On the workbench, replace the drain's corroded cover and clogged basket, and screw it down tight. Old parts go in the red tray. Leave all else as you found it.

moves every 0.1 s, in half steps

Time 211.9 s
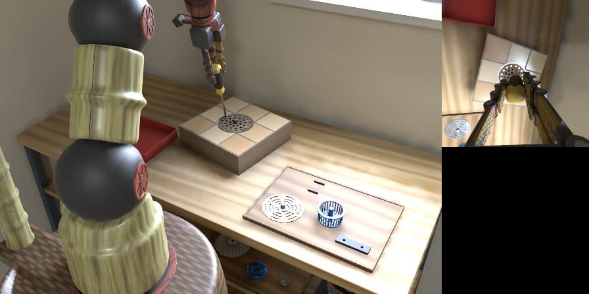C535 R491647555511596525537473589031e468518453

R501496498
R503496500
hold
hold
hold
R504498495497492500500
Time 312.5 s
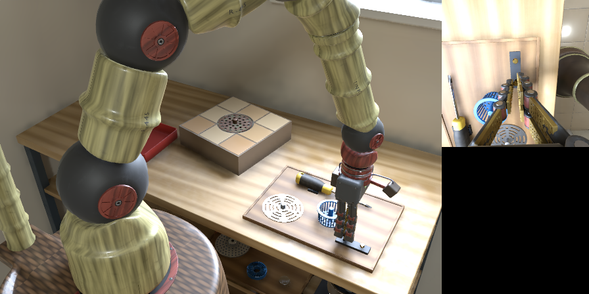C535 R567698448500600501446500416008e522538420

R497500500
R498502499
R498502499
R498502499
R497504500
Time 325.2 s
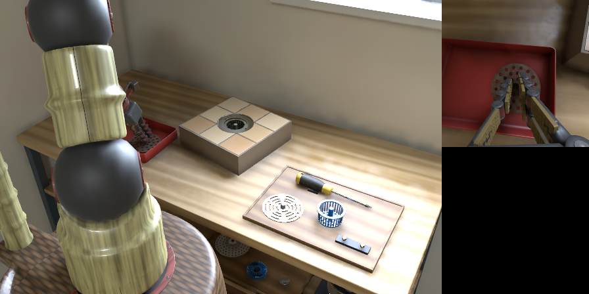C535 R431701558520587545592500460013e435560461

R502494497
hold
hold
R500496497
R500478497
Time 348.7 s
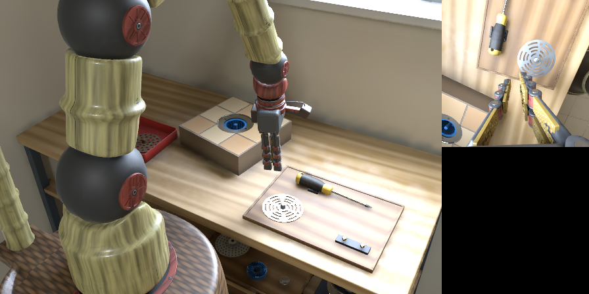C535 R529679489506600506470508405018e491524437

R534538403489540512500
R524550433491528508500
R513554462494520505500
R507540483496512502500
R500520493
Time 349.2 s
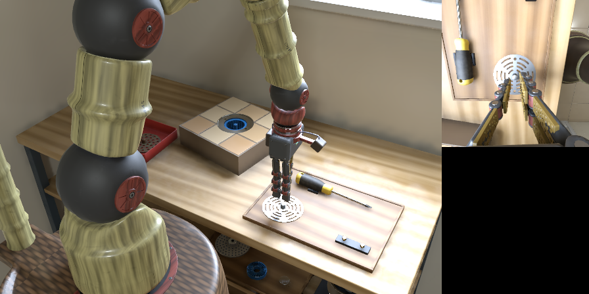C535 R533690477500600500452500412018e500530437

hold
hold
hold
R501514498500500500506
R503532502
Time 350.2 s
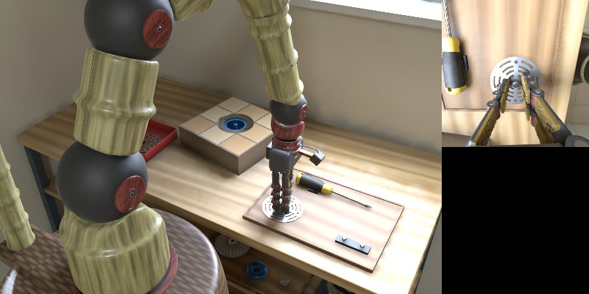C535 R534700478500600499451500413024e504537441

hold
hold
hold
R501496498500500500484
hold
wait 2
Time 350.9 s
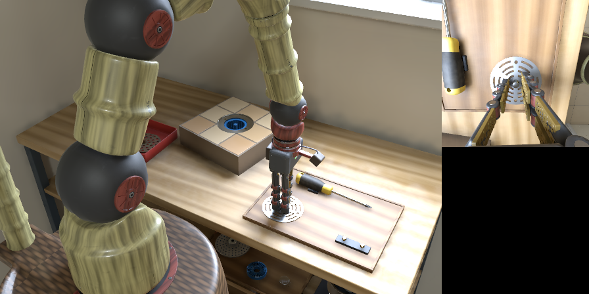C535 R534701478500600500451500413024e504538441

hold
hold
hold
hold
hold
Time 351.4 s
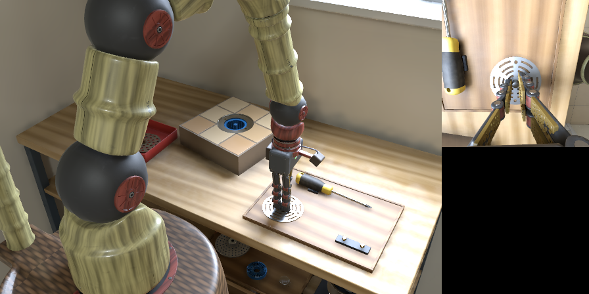C535 R534701478500600500451500413012e504538441

R500496497500500500495
R500486497
R500464497
R498438503
R494416511500502500500
R485412537500504500500
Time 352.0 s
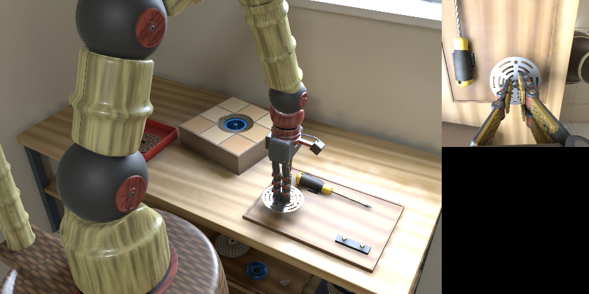C535 R533691479501600500451500413012e500530437

R471422576499506502500
R459444609499506502500
R453470627499506502500
R451488630502508501500
R451494630504510501500
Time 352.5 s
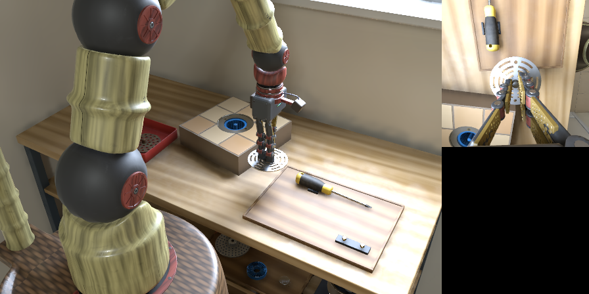C535 R525679502500600498447499415012e491530446

R449494629504510501500
R451496628502508501500
R451496630502508501500
R451498630503508500500
R454496623504508501500
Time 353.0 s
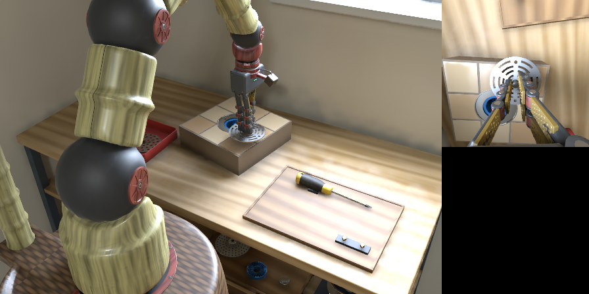C535 R512679539501600498439499421012e485542464

R459496606
R468502583503504502500
R480514557
R489516532503502500500
hold
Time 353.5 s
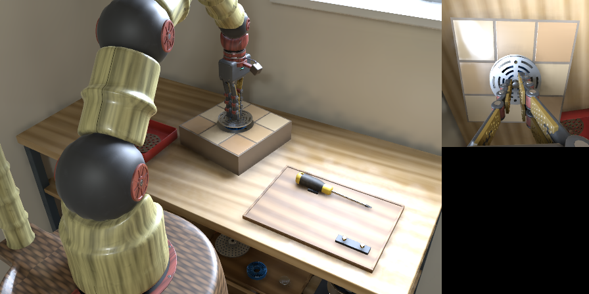C535 R505682559500600499437499422012e481554474

hold
hold
hold
hold
hold
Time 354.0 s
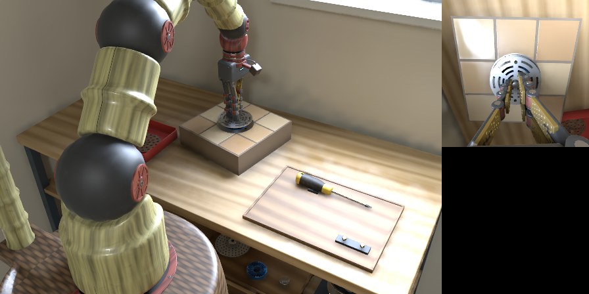C535 R505682560500600500437500423012e481554474

R501496498
hold
hold
hold
R501504496
R502512497500502500500
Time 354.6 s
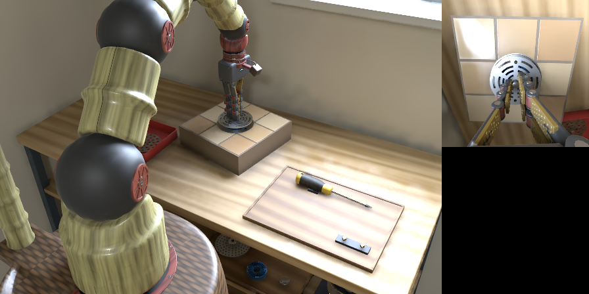C535 R505682560500600500437500423012e481555474

R502516497
R502512497
R501508496
R501506496
R500504497
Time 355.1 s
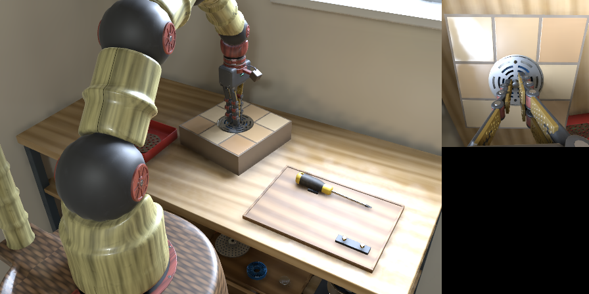C535 R505686560500600500436500423012e482557475

R500502497
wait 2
R500498497
R500496497
R500498497
R500500497
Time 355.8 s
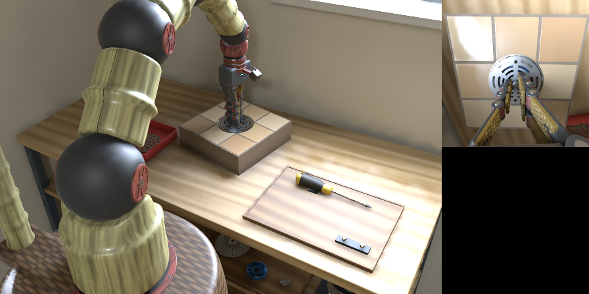C535 R505686560500600500436500423012e481557476

hold
hold
R499498494
R499496494
hold
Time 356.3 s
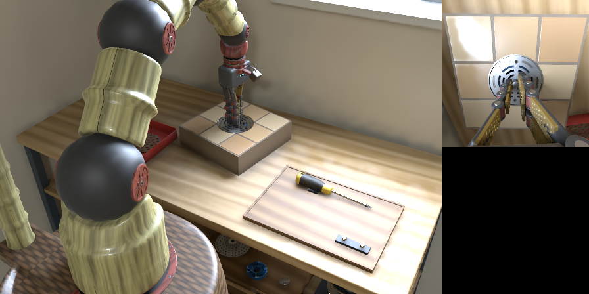C535 R505687560500600500436500423011e481557475

R500498497500502500504
hold
hold
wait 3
R501498496500496500500
R501498496500492500500
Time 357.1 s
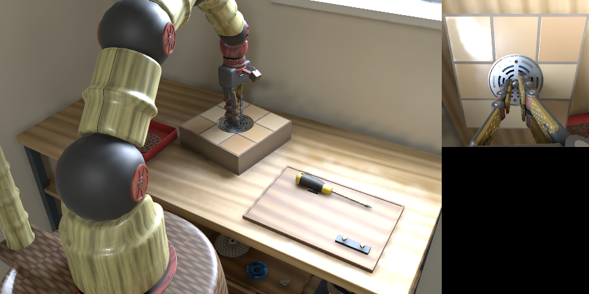C535 R505687560500600499436500423011e481557476

hold
hold
R501496496
R501494496
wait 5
R500492497
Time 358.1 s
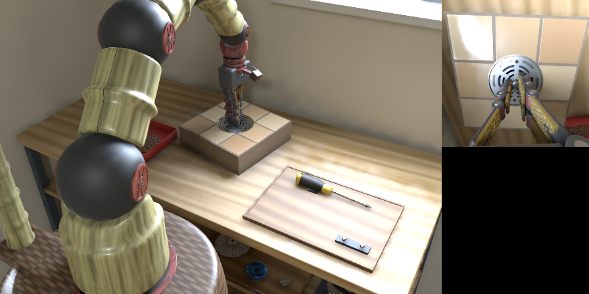C535 R505687560500600499438500421011e481557475

hold
hold
hold
R501494496500498500500
R501494496500494500500
R501496496
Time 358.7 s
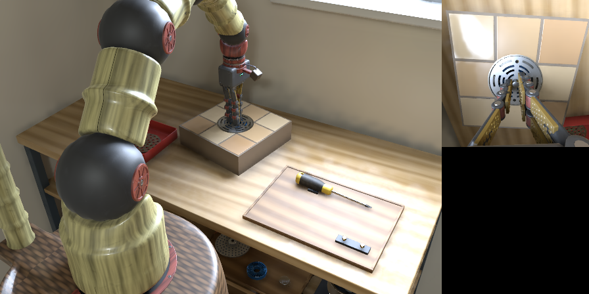C535 R505686560500600499440500420011e481557475

hold
hold
R500498497
hold
R500498497
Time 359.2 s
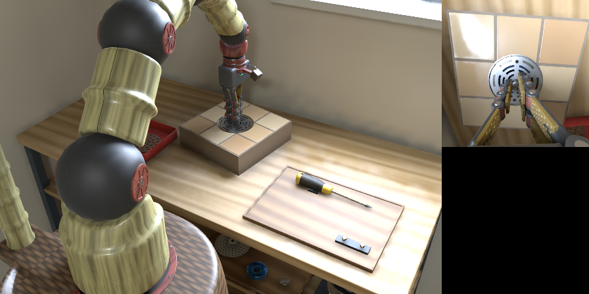C535 R505686560500600499440500420011e481557476

R500498497
hold
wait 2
R501498498502500501510
R501498498502500501508
R501496496
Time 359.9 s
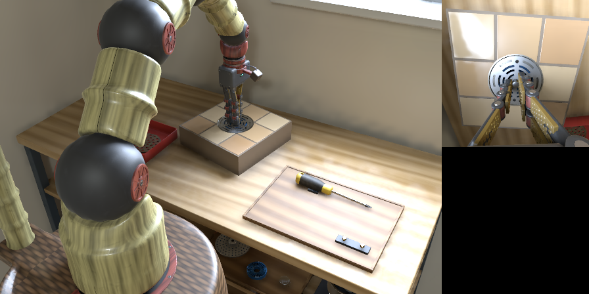C535 R505687560500600500440500420011e481557475

hold
hold
hold
R500492497
R500474497
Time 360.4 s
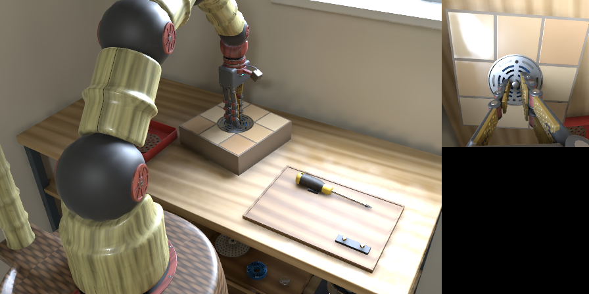C535 R505686560500600500440500420020e481557475

R502456494
R515450473503500500500
R532462444507498498500
R551476414514498495500
R564488390519498491500
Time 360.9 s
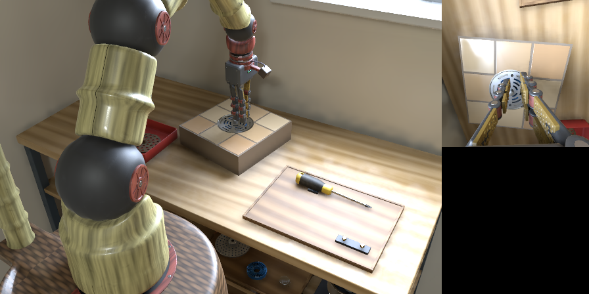C535 R510678550502600505441505419020e483544466

R570496378523496489500
R570496378522496487500
R569496379518496486500
R569498379511496486500
R570498378501496488500
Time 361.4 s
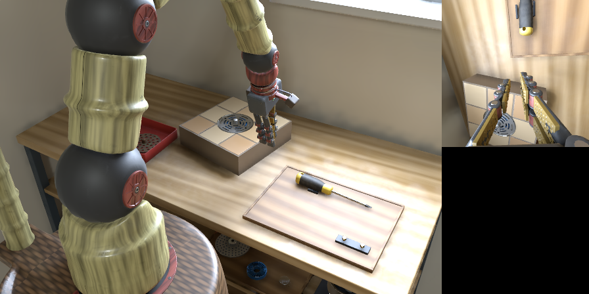C535 R529678516513596523446526420020e489529445

R570498378497496490500
R570498378493494492500
R570498375493494492500
R571496376492496494500
R570498375488496496500
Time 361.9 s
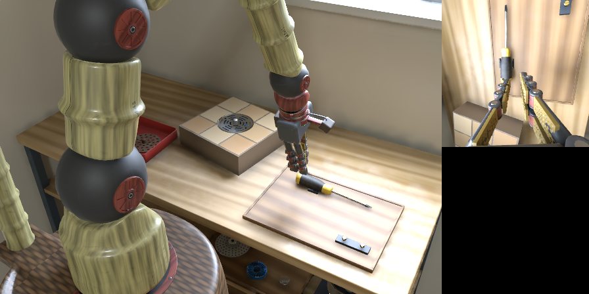C535 R545678488517596520451526417020e496523430

R571498376483496503500
R571500376480496510500
R570510378478496516500
R565524382479496519500
R554544403481498516500
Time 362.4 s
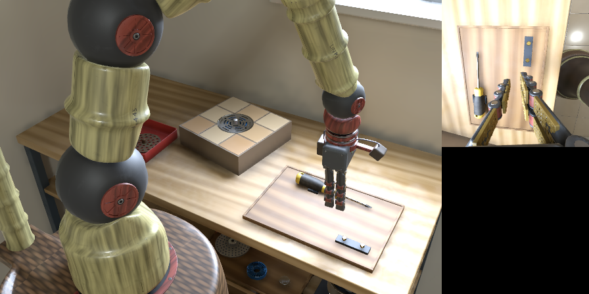C535 R562680457507599507453509412020e509524419

R537560430485498514500
R519566461
R506556485495498504500
R498532496
R498510499497500500500
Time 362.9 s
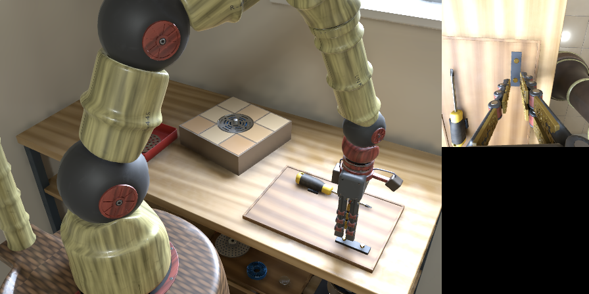C535 R567695447500600500454500411020e521535420

hold
hold
hold
hold
R496498502
R495498504
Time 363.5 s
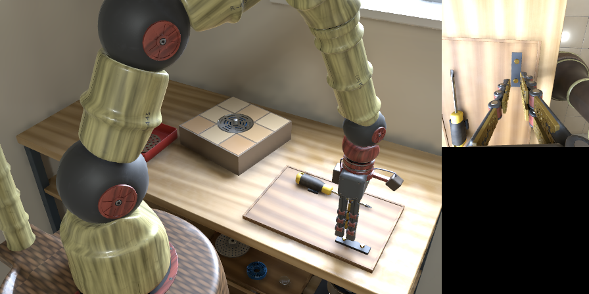C535 R567695448500600499454499411020e522535420

hold
hold
hold
R497506498501500498497
R497514498
R497518498500500500497
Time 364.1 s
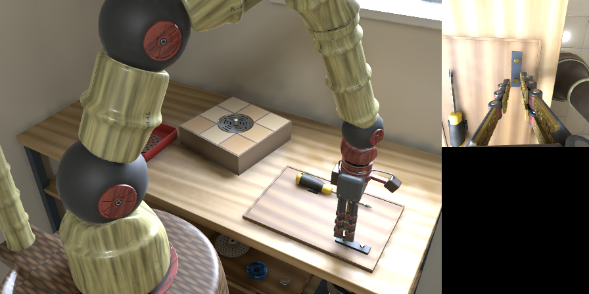C535 R567696448500600499454500411020e522536421

R498514499
R497512498
R497510500
R497506500
hold
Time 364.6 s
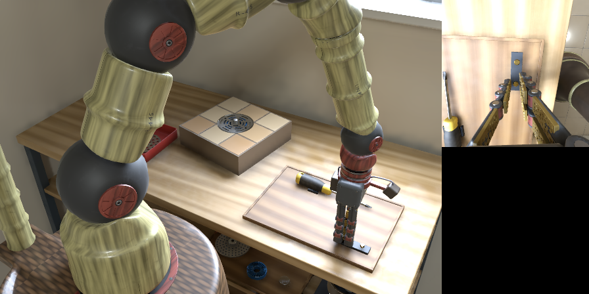C535 R567700448500600499454499411017e524539422

hold
hold
R498496499500500500491
hold
hold
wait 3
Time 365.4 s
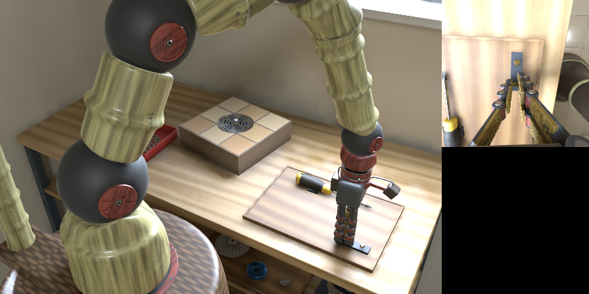C535 R567701448500600499454499411009e524539422

R498496499501500498497
hold
R498486499
R498468499
R495446504498498496500
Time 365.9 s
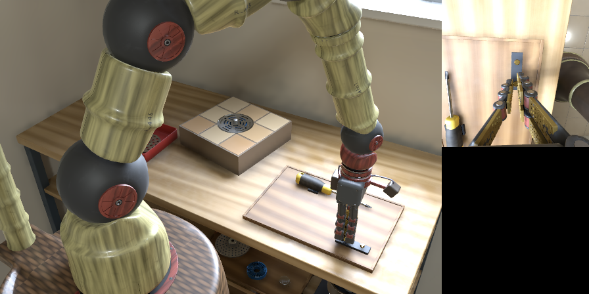C535 R567698448500600500454500411008e523537421

R491428508496492492500
R480418530495484484500
R464414558495476474500
R447426585492468464500
R436446604491464458500
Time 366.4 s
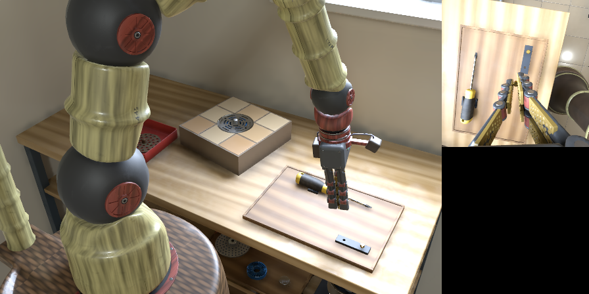C535 R562681456515599497466503406008e504524423

R430470615491460461500
R430484618493458465500
R432492619492456474500
R430496618492454487500
R430498618491452496500
